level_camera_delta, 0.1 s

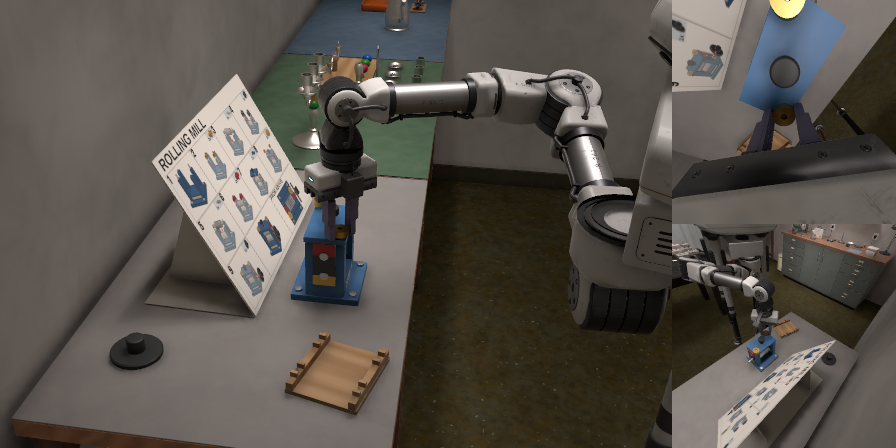R 14 643 1127, 0 100 0, 86 0 52, 29. Base. Camera 788, 1 49 87, 100 -1 0

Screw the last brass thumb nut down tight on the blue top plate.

R499500500500558500471 B500500500
